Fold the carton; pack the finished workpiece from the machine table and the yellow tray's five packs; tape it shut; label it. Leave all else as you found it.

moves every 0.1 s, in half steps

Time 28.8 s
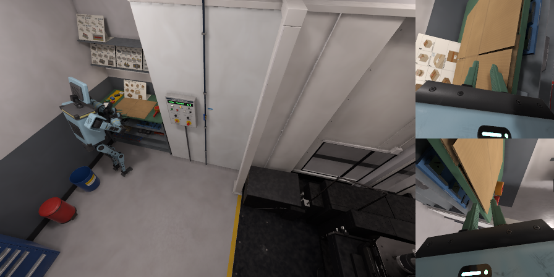C548 R191913729573534560509409540026e206900644 L163914759574540554489586450026e059853753

R499502489 L514526534495500503500
L508528521
R499502496 L501528509497500501500
R489500482 L490514486
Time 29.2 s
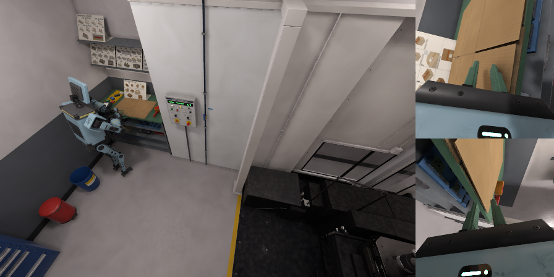C548 R191913728573533560509409540026e207900642 L165919763574542553489585448025e061855753

R476500465e486518479 L475504467
R469500459e475528467 L467506454
R470498461e471528466 L468504456
R483500476e482518477 L480504470
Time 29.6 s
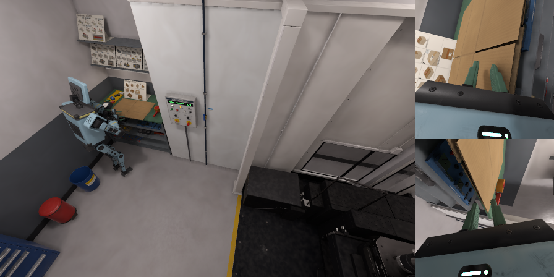C548 R185913719573534560510409540026e203905636 L159919755574542553489585449025e058856752

R494500492
hold
hold
hold
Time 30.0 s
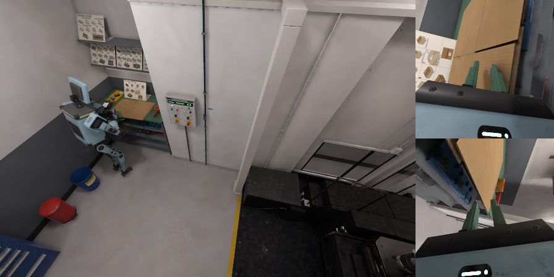C548 R185913719573534560509409540026e202906636 L159919754574542553489585449025e057857752

R511532512503500499500
R522562522506498500500
R526572525506498500500
R522562524507500498500
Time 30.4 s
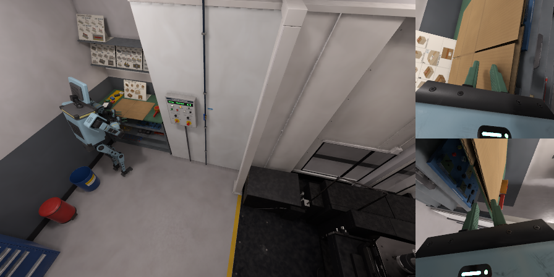C548 R189925723573531561508407536026e202906634 L159919754574542553489585449025e057857752

R515550524
R511538525504498499500
R508520521
R505506518
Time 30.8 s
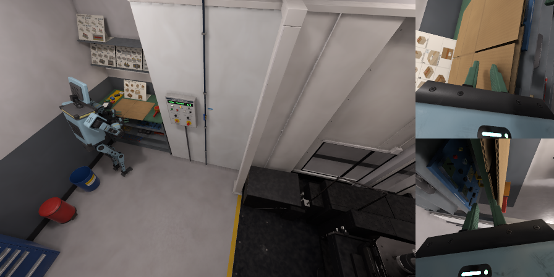C548 R191932728573528563507406533026e200906635 L159919754574542553489585449025e057857752

R503500518
R503498516502500501500
R502492513507500498500
R503486511516500497500e503494509
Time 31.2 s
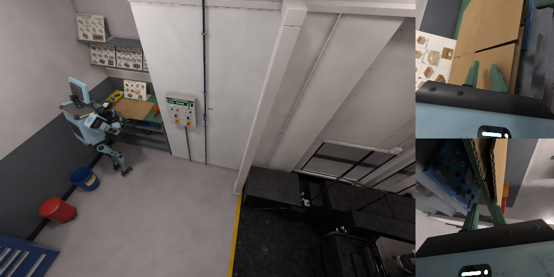C548 R192931731573525564507405530026e200906637 L159919754574542553489585449025e057857752

R504488514525500493500
R508492521531500489500
R507496525533500488500
R503496524533498488500
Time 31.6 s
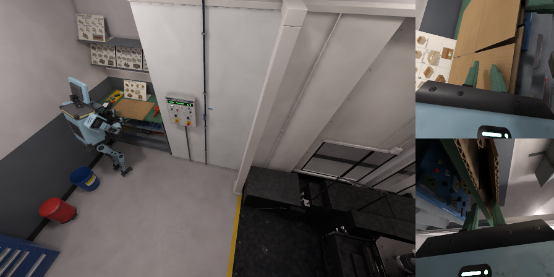C548 R193929735574507567500400510026e198905640 L159919754574542553489585449025e057857752

R502498513520498492500
hold
hold
R500500500500500500474
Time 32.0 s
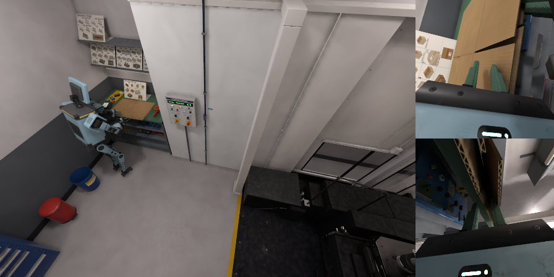C548 R193929737574498568497400501026e196905642 L159919754574542553489585449025e057857752

hold
hold
hold
hold
hold
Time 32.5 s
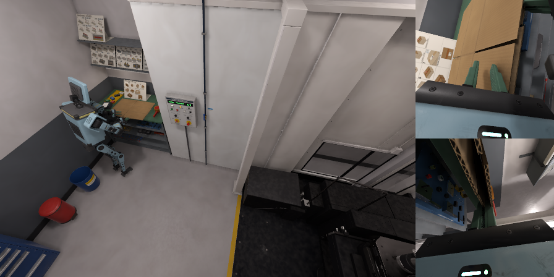C548 R193928737574497568496400500003e196905642 L159919754574542553489585449025e057857752

L498490487513502498500
L496478473527502494500e508516496
L490478467533502494500e508522494
L482484465534500492500e505530491
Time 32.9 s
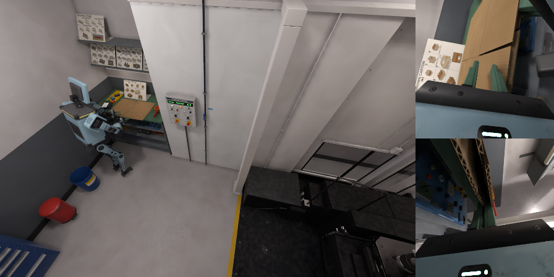C548 R193928737574498568497400500003e196905642 L158917751575533557491591460026e058860751

L474494462532500491500e502536488
L470498461532500491500e499540483
L470502463534500492500e491548476
L473506466534500492500e488552473
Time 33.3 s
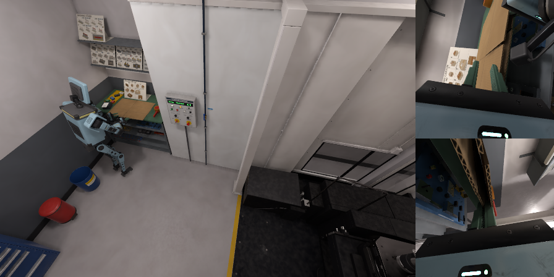C548 R193928737574498568497400500003e196905642 L151915742577511563497599487026e057868747

L481514473532500491500e498548474
L488520479532500491500
L494524487534500492500e510544474
L497526491532500493500e505544472
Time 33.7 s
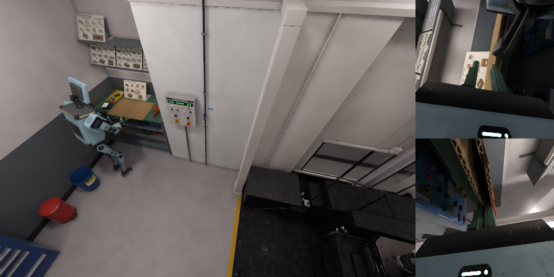C548 R193928737574498568497400500003e196905642 L148918737577493564502600509026e058878742

L503518499518500495500e502528482
L508506507
L511502512
L511500512
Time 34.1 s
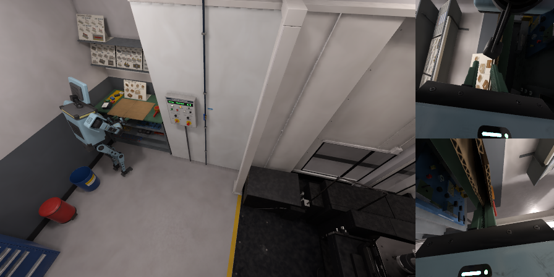C548 R193928737574498568497400500003e196905642 L150922738576483562505598520026e059882739

L511500512
L511502510
R500500500 L508508507
R500494500 L503512503
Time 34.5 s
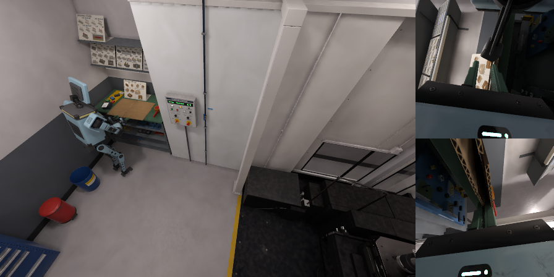C548 R193928737574498568497400501003e196905642 L152922740576483562505598520026e061882739

R500486500 L499506502497500501500
R500480500 L500498500493500502500
R500478500 L502494501491500503500
R501480498 L501496503491500503500
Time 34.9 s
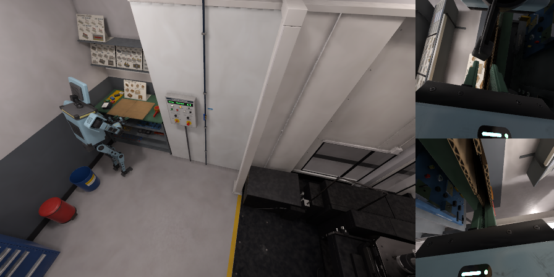C548 R193925737574499568497400502003e198905641 L152922740577487563504599516026e060881740

R501486498 L501496509487500502500
R500494500502500501500 L503494516485500501500
R500498500499500502500 L507494519483500501500
L507494519483500501500e496480511
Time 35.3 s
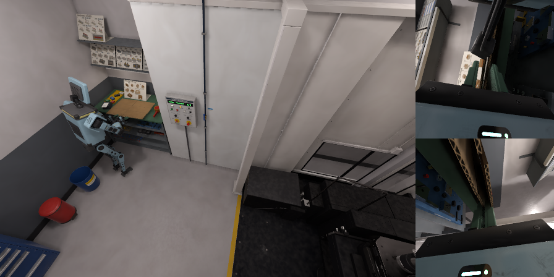C548 R193923737574500568497400503003e199904641 L153921743577494564503600507026e058878742

R500500500497500501500 L505494516483500501500e496480511
R500500500497500501500 L505494516483500501500e494482511
R500500500497500501500
hold
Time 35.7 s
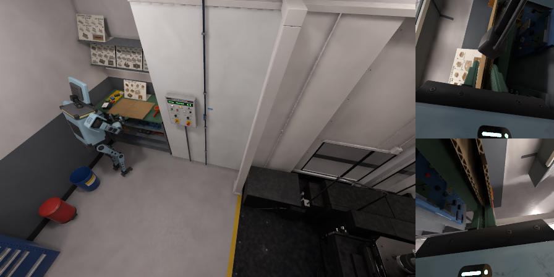C548 R193923737574502567498400505003e199904641 L154920746577502564502600494026e057875744

hold
L499498502500500500474
hold
L500500500
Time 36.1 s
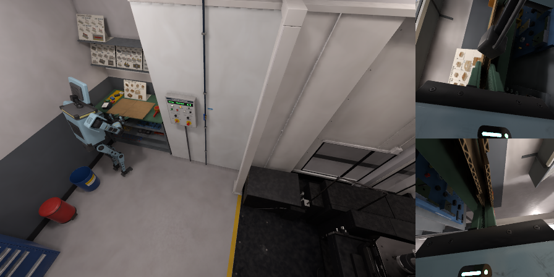C548 R193923737574502567498400505003e199904641 L154920746577502564502600494015e057875744

R501502498
hold
hold
R500512500503500499500 L500512500503500499511
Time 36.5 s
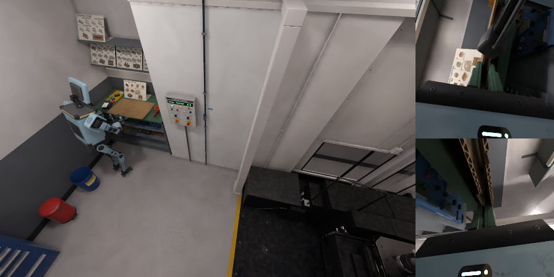C548 R193923737574502567498400505003e199904641 L154920746577502564502600494014e057875744

R500522500507500498500 L500524500505500497500
R500526500507500498500 L500530500507500498500
R498522499506500500500 L497528495507500498500
R498512499 L487516481508500501500
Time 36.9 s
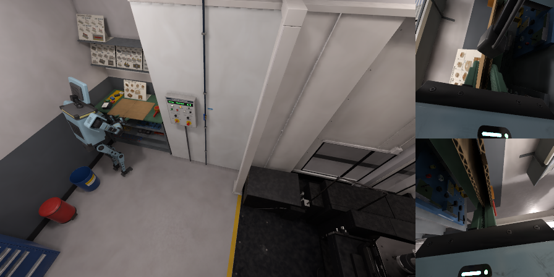C548 R193928737574498568496400501003e196905641 L154925746577498564503600499026e059879741

L478506465510500501500
L474496462513500500500e496508492
L477490467517500499500
L486476477522500497500
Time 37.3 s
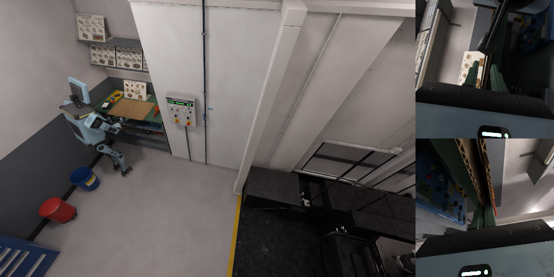C548 R193928737574498567497400500003e196905641 L149925738577491563503599511026e058881740

L493474483524500497500
L499480491516500497500
hold
hold
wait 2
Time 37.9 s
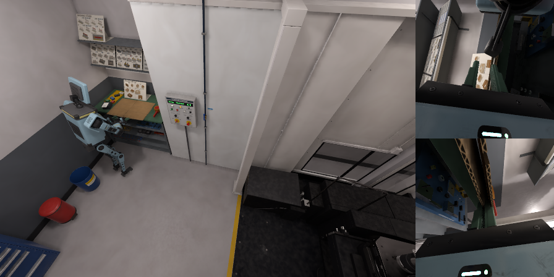C548 R193928737574498567497400500003e196905641 L148921737577484562505598520026e058882739

L504498506
L511496512
L515496513
L515498513502500501500
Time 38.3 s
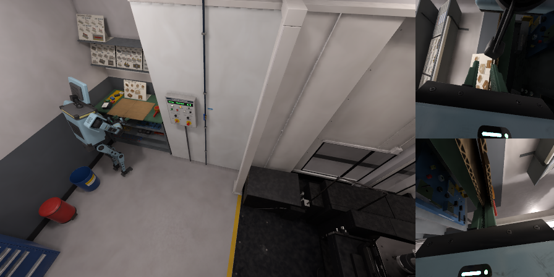C548 R193928737574498567497400500003e196905641 L150921738576484562505598520026e059882739

L513498513
L511498512
L506500506
hold
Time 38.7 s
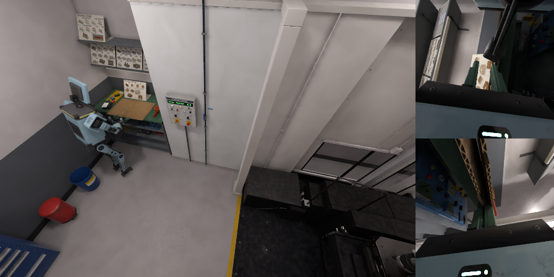C548 R193928737574498567497400500003e196905641 L152920740577483562505598521026e060881740

hold
L500500500
L500502500
L500510500
R500498500 L502516501
R500492500 L501510503496500501500e508500502
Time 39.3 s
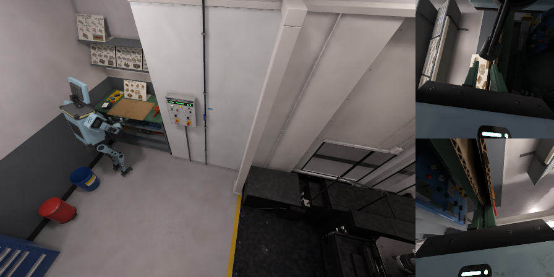C548 R193928737574498567497400500003e196905641 L152922740577483562505598521025e060882739

R500484500 L503500503491500501500
R500480500 L503496505491500503500
R500478500e511494506 L503494505491500503500
R498484499502500501500 L503494511485500501500
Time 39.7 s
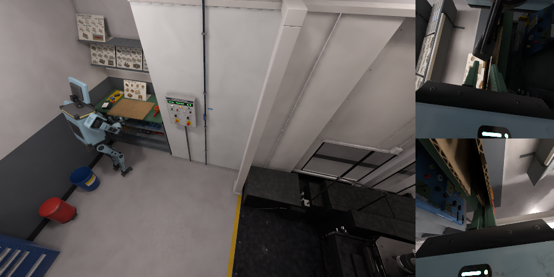C548 R193925737574499568497400502003e198904641 L153922741577489563503599514025e060880741

R498490499499500502500 L504492520477500501500
R500494500497500501500 L505490525474500502500
R500494500497500501500 L505492523477500501500
R500496500497500501500 L504496514485500500500
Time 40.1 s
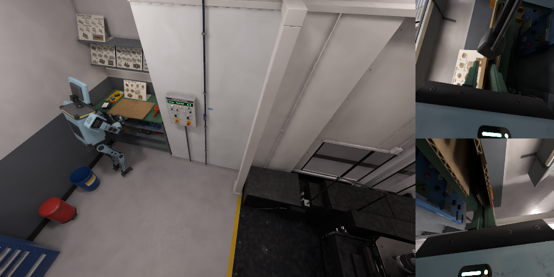C548 R193924737574501567498400504003e199904641 L154920745577499564502600499025e057876743

L501500504494500500500
hold
L500500500500500500475
hold
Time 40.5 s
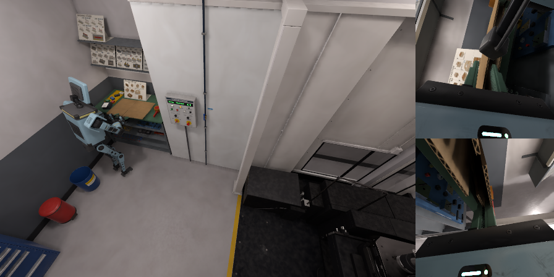C548 R193923737574502567498400506003e199904641 L154920746577502564503600494021e056875743

hold
hold
hold
hold
